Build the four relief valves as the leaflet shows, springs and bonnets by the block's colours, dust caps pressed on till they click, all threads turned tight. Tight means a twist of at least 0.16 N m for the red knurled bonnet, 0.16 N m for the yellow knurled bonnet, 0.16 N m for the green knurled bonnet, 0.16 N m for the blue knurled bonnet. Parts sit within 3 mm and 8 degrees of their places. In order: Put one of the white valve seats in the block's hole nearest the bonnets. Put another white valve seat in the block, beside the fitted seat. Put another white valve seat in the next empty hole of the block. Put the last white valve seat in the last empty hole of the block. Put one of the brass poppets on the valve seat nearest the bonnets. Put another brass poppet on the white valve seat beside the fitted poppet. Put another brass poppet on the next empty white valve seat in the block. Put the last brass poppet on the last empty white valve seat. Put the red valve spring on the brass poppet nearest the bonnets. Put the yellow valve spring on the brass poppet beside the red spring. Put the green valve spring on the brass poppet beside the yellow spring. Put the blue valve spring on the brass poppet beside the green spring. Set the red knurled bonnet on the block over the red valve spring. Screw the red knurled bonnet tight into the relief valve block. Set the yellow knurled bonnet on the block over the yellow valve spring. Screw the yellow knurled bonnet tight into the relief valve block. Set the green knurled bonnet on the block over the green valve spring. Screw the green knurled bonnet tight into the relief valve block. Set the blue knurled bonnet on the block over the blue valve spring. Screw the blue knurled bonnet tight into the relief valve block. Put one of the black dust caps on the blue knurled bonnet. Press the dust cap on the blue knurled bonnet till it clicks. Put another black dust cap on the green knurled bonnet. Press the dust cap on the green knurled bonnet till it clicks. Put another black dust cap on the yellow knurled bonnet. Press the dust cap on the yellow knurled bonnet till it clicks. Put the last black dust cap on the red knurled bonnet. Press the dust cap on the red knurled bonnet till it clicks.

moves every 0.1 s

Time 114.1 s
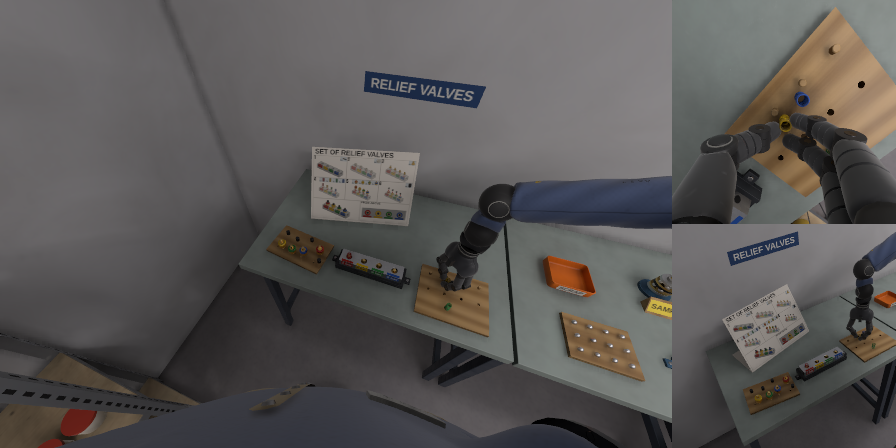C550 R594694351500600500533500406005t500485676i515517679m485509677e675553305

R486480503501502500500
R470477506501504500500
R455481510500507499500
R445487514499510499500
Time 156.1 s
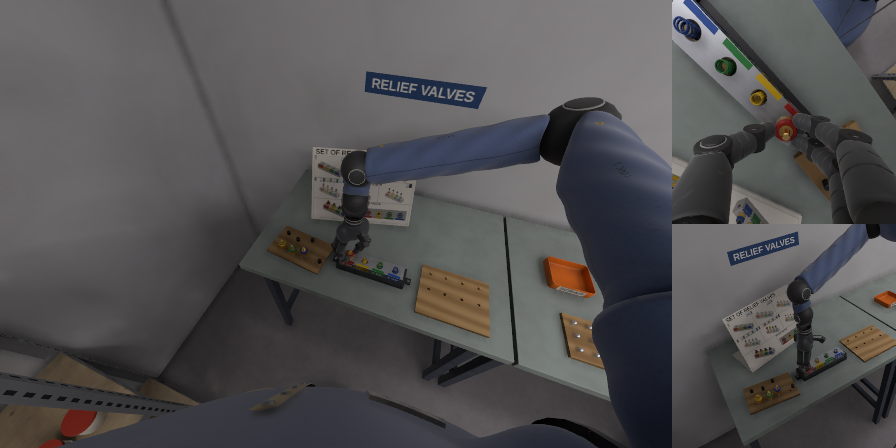C550 R513687374500600500405500469019t500478677i515520678m485521678e611561358

R499499498500550500500
R499499498500549500500e504513497
R499499499500550500500
R498499499500550500500
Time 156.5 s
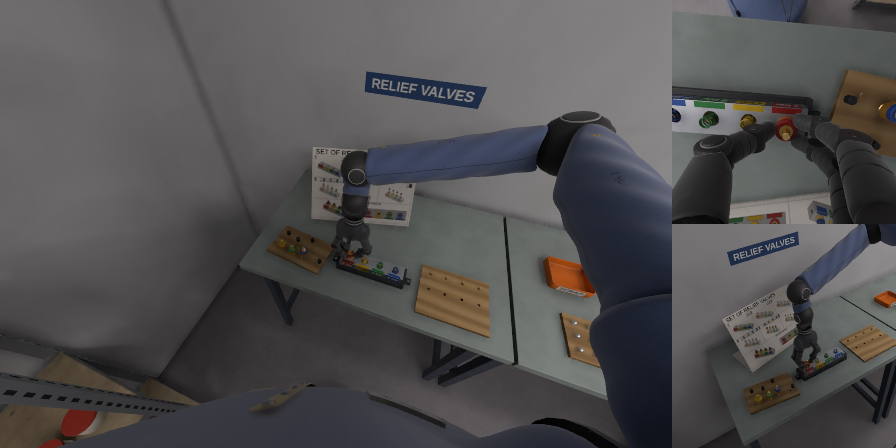C550 R512687373500600500409500541019t500478677i515520678m485520678e613567357

R499499499500550500500e503512497
R499499499501550500500
R498499499501546500500e502502499
R498499499500539500500e495480505
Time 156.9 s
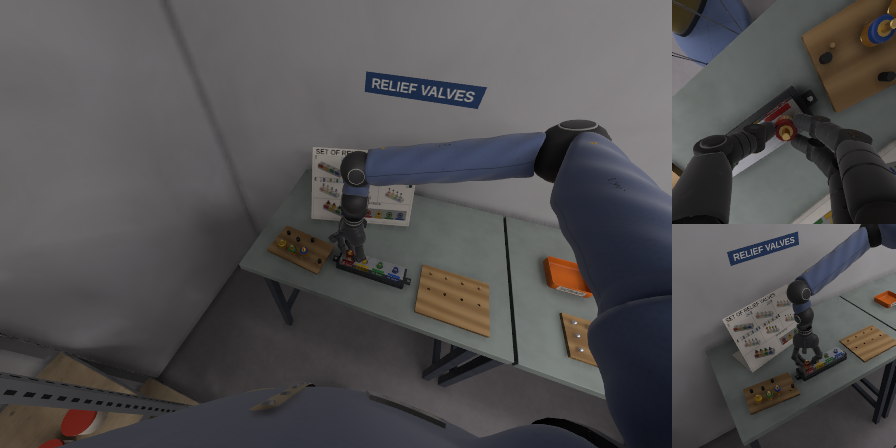C550 R512687373500600500456500590019t500478677i515520678m485520678e613570357

R499498500500528500500e495471506
R499498500500513500500
hold
hold
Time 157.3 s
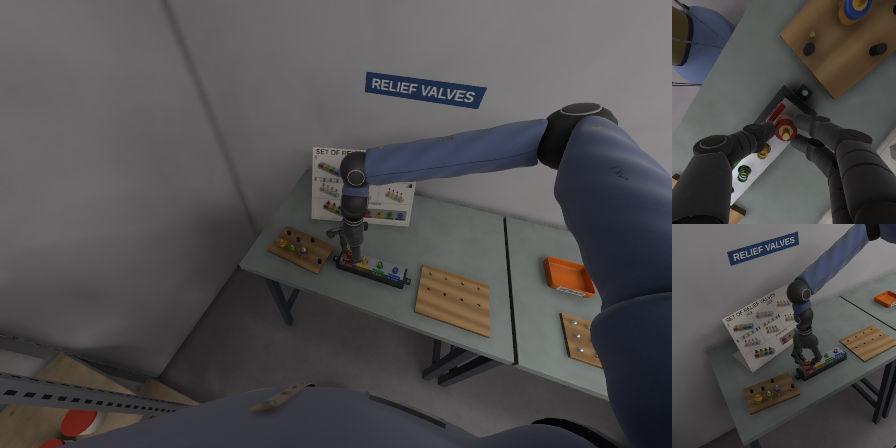C550 R512687373500600500473500596019t500478677i515520678m485520678e612563358

Rt500507498i500496499m500495499
R499498500500497500500t500503499i500499499m500498499
R499497500501488500500t500499500i500501500m500501500e499493501
R500497500501478500500t500498500i500502500m500502500
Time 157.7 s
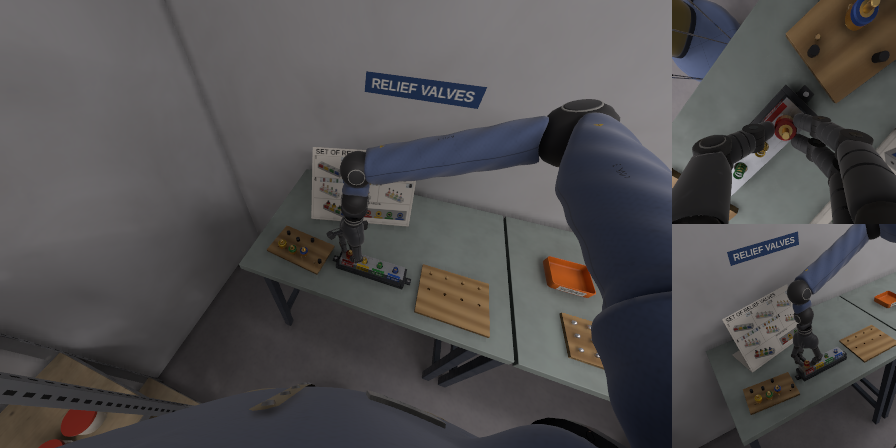C550 R512686373500600500463500593022t500476677i515522678m485521678e611562358

R499498500500465500500t500497500i500503500m500503500
R499499499500456499500m500503500e498487502
R499500499500452499500
R499499500500451499500m500502500
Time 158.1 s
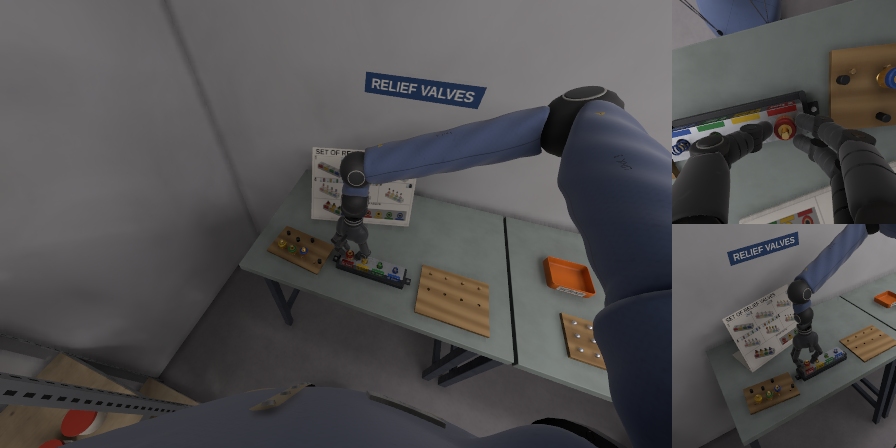C550 R512687373500600500414500552027t500474677i515524678m485524678e610557359

R500499499500451499500e496487502
R499498500500451500500
R499499500500450500500
R498499500500449500500e492482503
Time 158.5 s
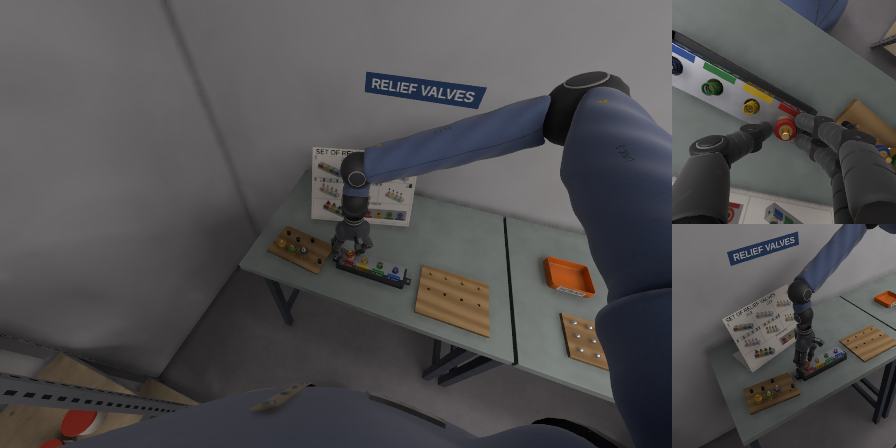C550 R512687374500600500402500481028t500474677i515524678m485525678e608552360

R499498500500449499500
R498498500500449499500
R498500499500450500500e493487501
R499498499500450500500
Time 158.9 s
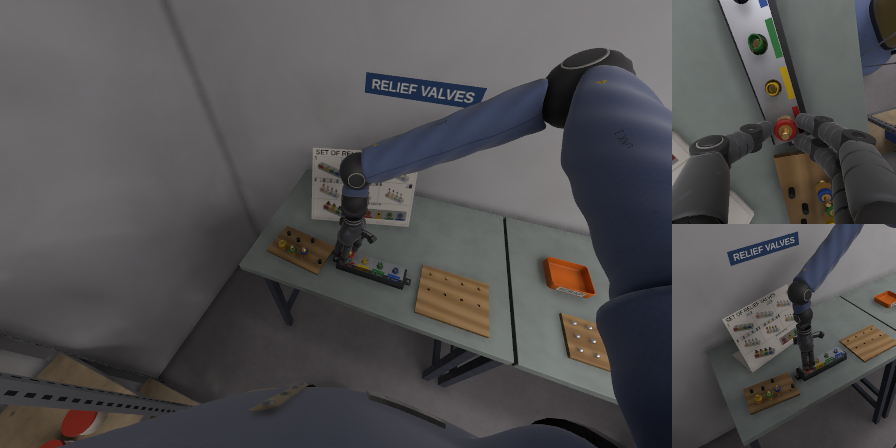C550 R512686374500600500441500419028t500474677i515524678m485525678e603542362

R499498499500450500500e490484502
R498497500500450500500
R498500499500449499500
R497500498500449499500e488485502
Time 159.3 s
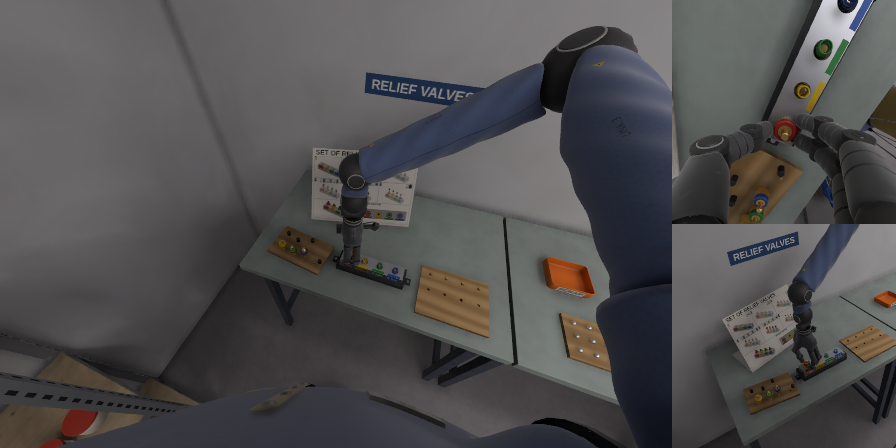C550 R512688374500600500512500401028t500474677i515524678m485525678e599537363

R498498499500449500500
R499498499500450500500e487483501
R498499498500450500500
R498499498500450500500e485482501
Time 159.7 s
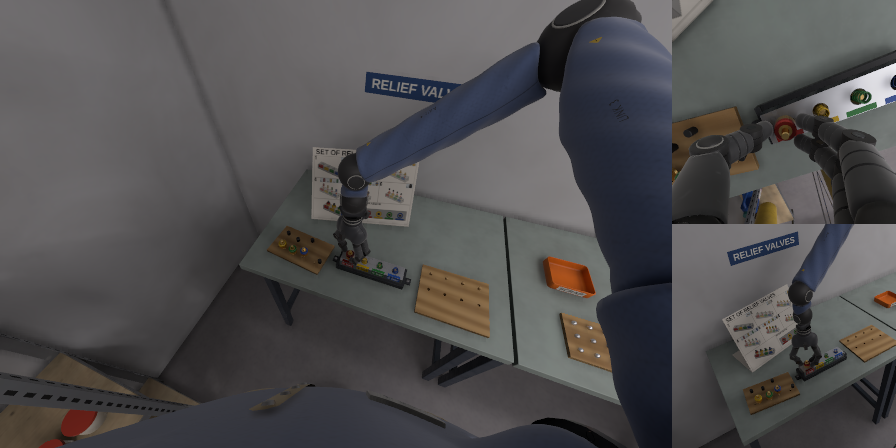C550 R512687374500600500576500436028t500474677i515524678m485525678e593528363

R499499498500450500500
R499498499501449500500
R499499499501449500500e483483500
R499499499500450499500
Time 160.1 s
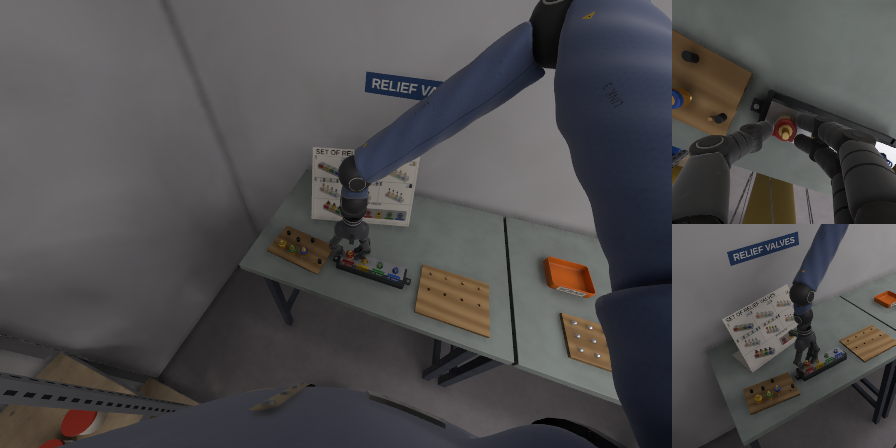C550 R512687374500600500600500505028t500474677i515524678m485525678e585520363

R499498498500450499500
R498498498500449500500
R499499498500449500500e481485499
R500499498500452500500e485489499
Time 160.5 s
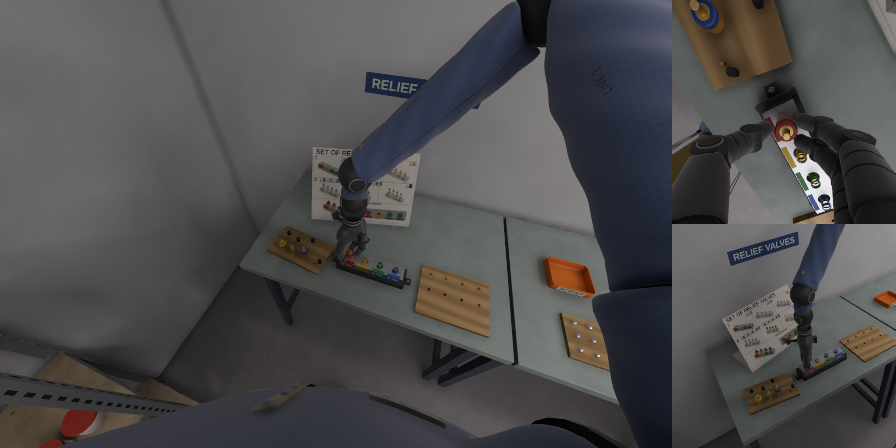C550 R512687373500600500570500572028t500474677i515524678m485525678e577513363

R500499499500460500500e507506500
R500499499500470500500e523519501
R501499499500484500500e518516501
hold
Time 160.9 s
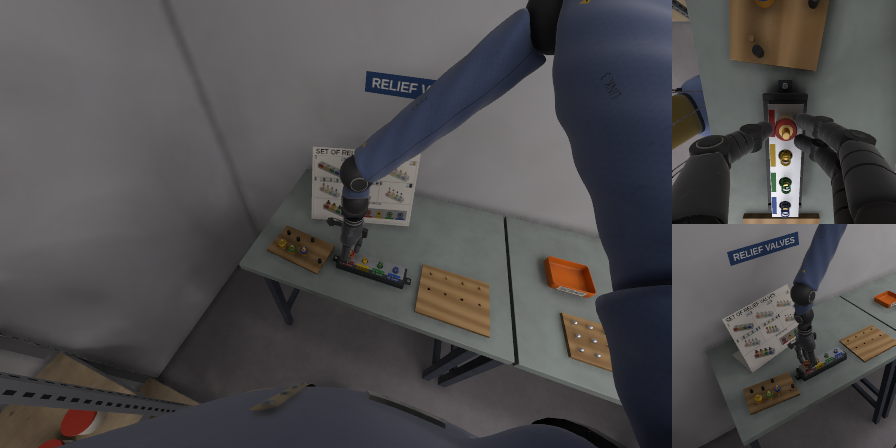C550 R512686373499600500540500592028t500474677i515524678m485525678e581515363

hold
hold
hold
Rt500503500i500499501m500498500e506508501
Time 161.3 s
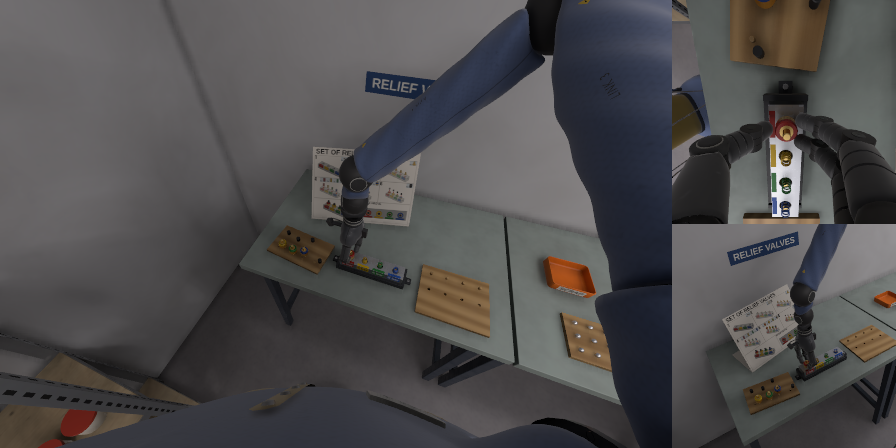C550 R512686373500600500540500592028t500474677i515524678m485525678e582515363

R499499500500501499500t500506500i500496501m500495500e512511501
R499499499500503500500i500495500m500495500e513515501
R499499499500506500500t500501500i500494500m500495500e515518501
R498499500500516500500t500503499i500498499m500498499e527528500
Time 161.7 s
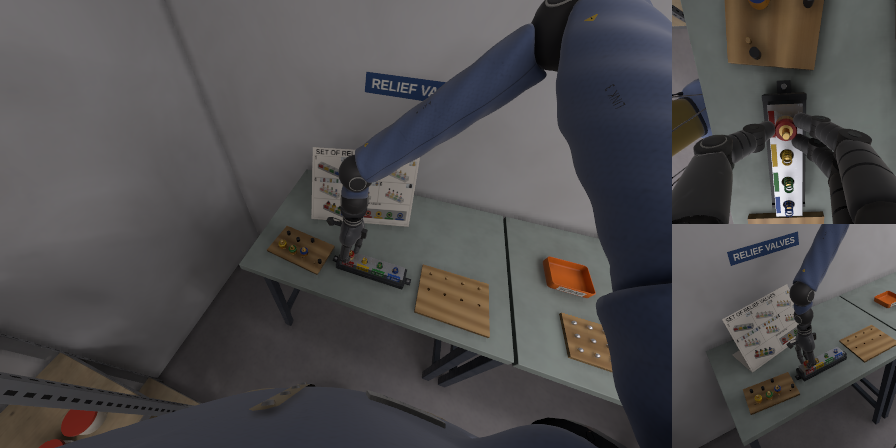C550 R512687373500600500546500589022t500477678i515521679m485521679e587521363

R499500500500528500500t500507497i500495498m500496498e520525500
R499499499500539500500t500511496i500494497m500493497
R498498499500546500500t500512496i500493498m500492498e509516500
R499499500500550500500m500493498
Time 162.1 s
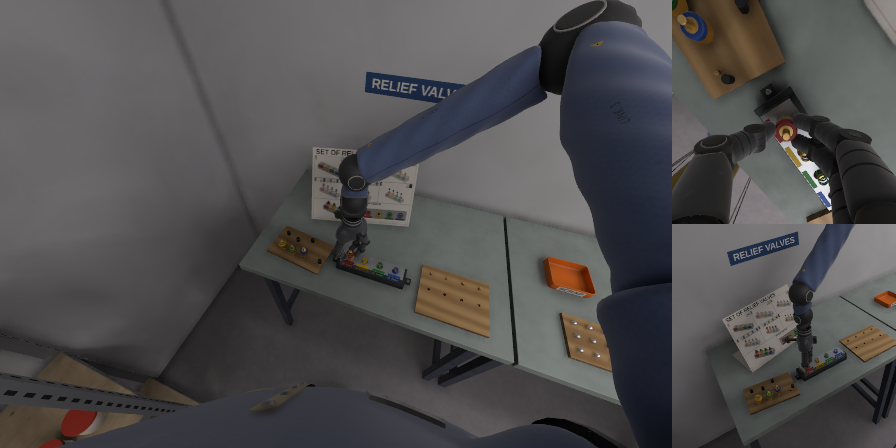C550 R512687373500600500588500547019t500479677i515520678m485521678e594530363

R499499500500550500500i500493498
R500498500500550500500e513518498
R500499500500550500500
R500499499500550500500
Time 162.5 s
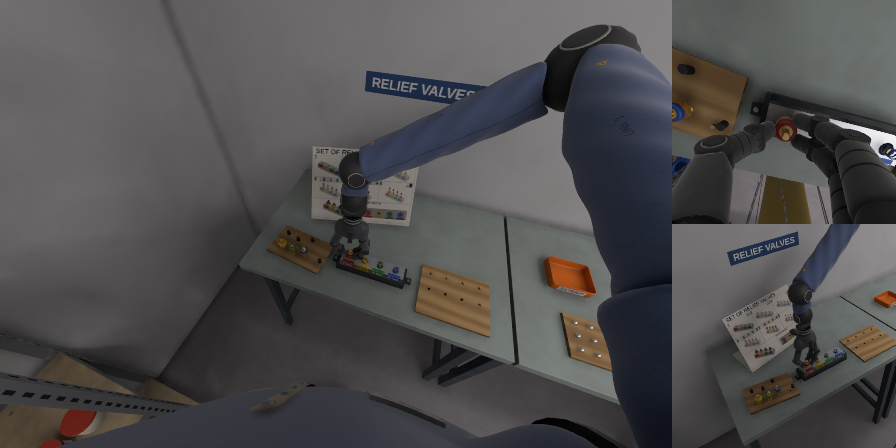C550 R512686374500600500597500476019t500478677i515520678m485520678e599536362

R500498499500550500500e511518498
R500499499500550500500
R500499499500549500500
R500498499500549500500
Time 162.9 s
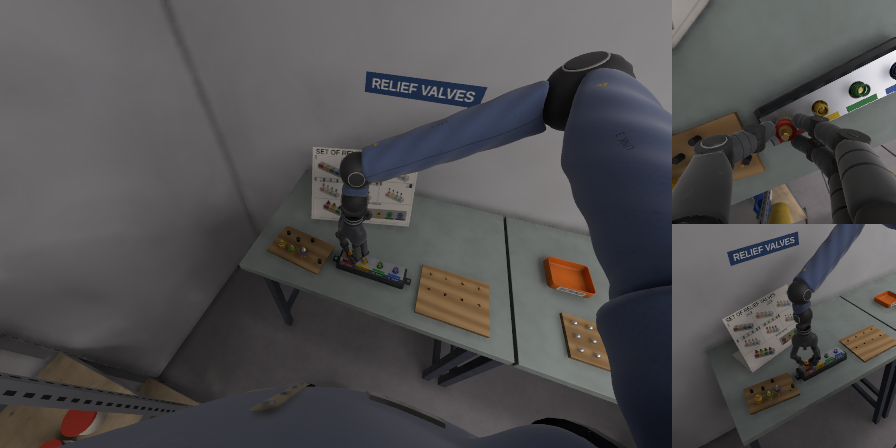C550 R512687374500600500555500417019t500478677i515519678m485520678e604545361

R500498499500550500500
R500499499500550500500e507515498
R500499499500550500500
R500498499500550500500
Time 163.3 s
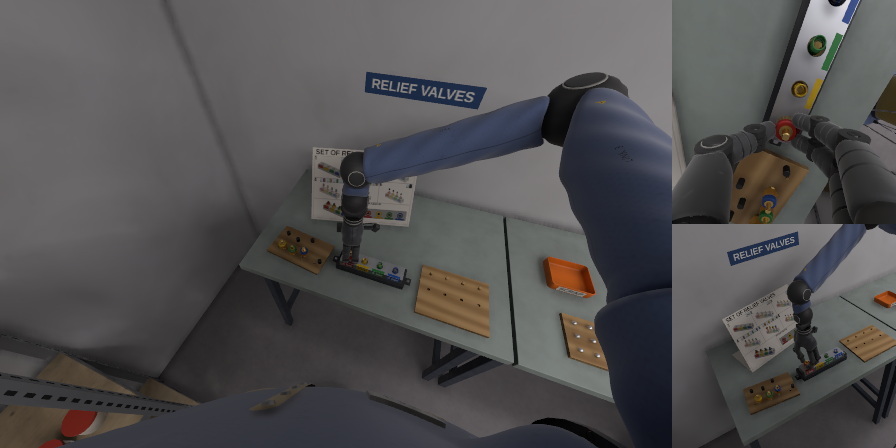C550 R512687374500600500485500401019t500478677i515519678m485521678e608552360

R500498498500550500500e507514497
R499499498500549500500
R499499498500549500500
R499498498500550500500
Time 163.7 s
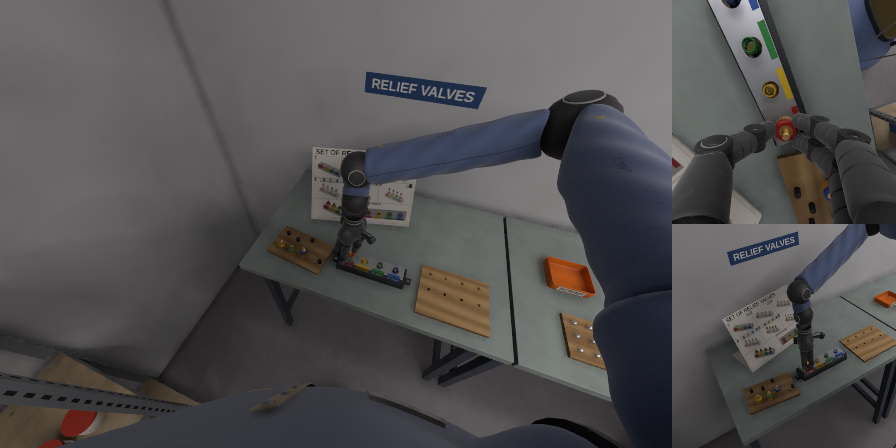C550 R512687374500600500423500437019t500478677i515520678m485521678e610558359

R499499498500550500500e505514497
R499499499500550500500
R499498499500550500500
R499498499500550500500e506515496
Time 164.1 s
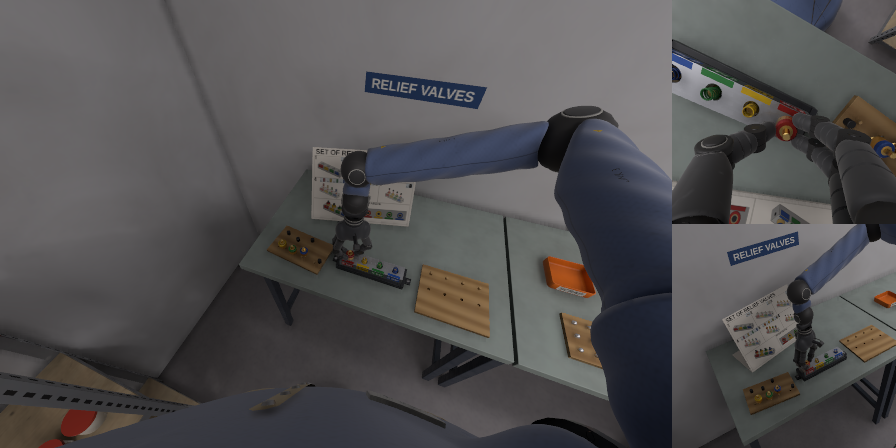C550 R513687374500600500400500505019t500479677i515520678m485521678e612565358

R499498499500550500500
R498499499500550500500e503513497
R498498499501550500500
R498499499501550500500e503511497
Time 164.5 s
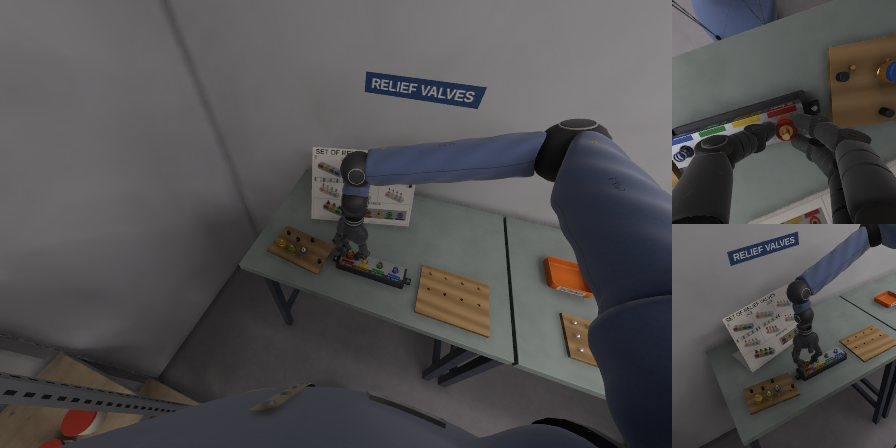C550 R512687373500600500430500571019t500479677i515520678m485521678e613570357

R499499500500546500500e502502499
R498498500500539500500e496479505
R499498500500527500500e495471506
R499498500500513500500
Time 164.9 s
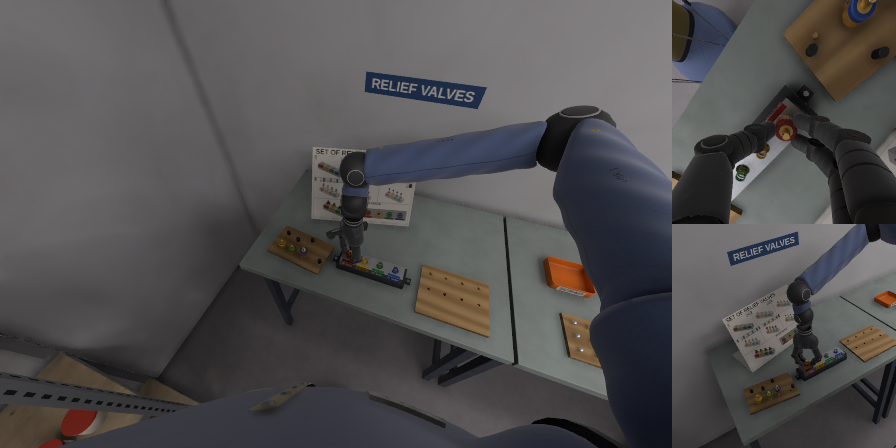C550 R512687373500600500472500596019t500479677i515520678m485521678e612565358

hold
hold
Rt500508497i500495498m500494498
R499497500501497500500t500503499i500498499m500498499
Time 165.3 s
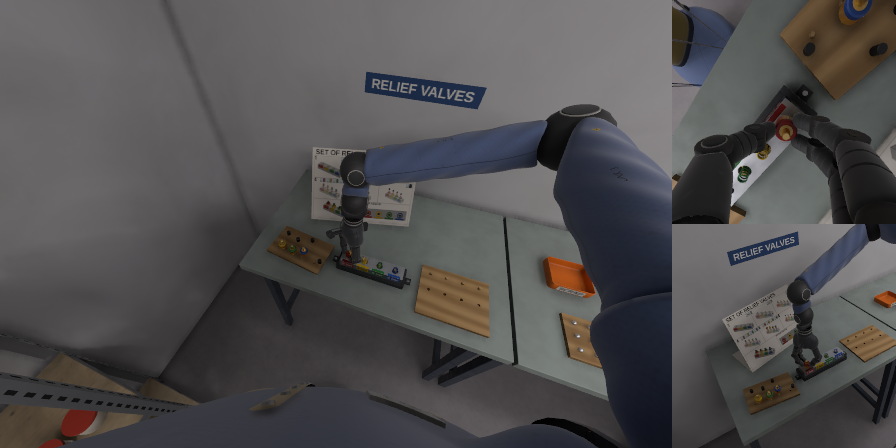C550 R512687373500600500473500596019t500478677i515520678m485521678e612564358

R500497500501488500500t500499500i500501500m500501500e499492501
R500497500500477500500t500498500i500502500m500502500
R499497500500465499500t500497500i500503500m500503500
R499499500500456499500t500497500i500503500m500504500e498489502
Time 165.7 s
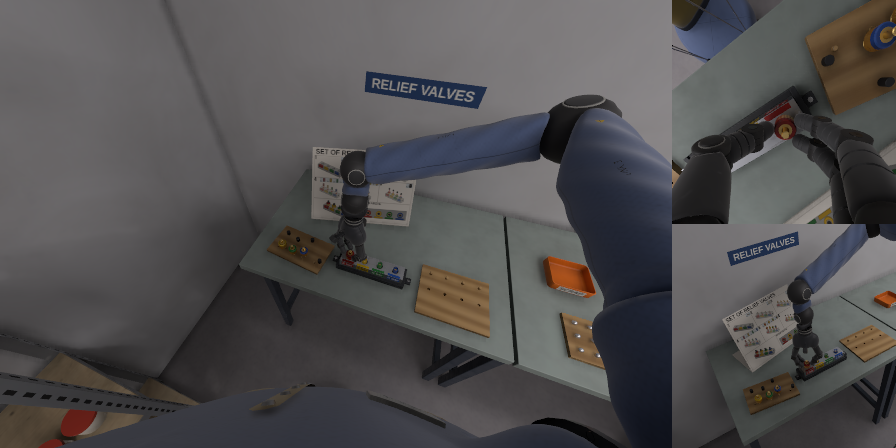C550 R512686373500600500438500579025t500475677i515523678m485523678e611560359

R499500499500452499500m500502500
R500499500500452500500m500501500e496486502
R500499499500451500500
R499498500500450500500e496485503
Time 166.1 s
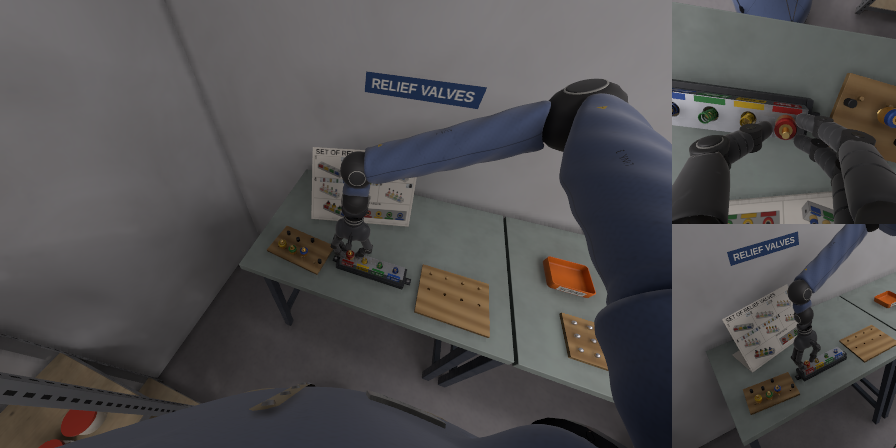C550 R513687374500600500402500518029t500473677i515525679m485525678e609554360

R499499499500450499500t500500499
R498498500500449499500e493484503
R498499500500449500500
R498499500500449500500e494483502
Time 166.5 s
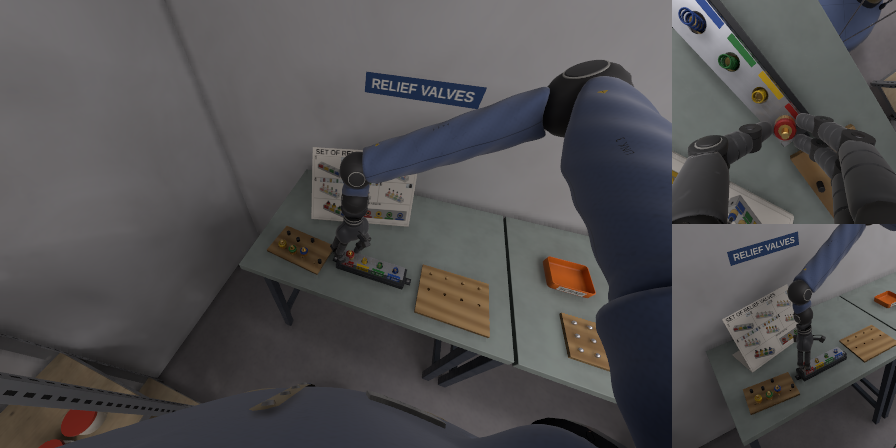C550 R512687374500600500416500446029t500473676i515525679m485525678e606547361

R499499500500450499500
R499498499500450499500
R498498499500449500500e490484502
R498499499500449500500
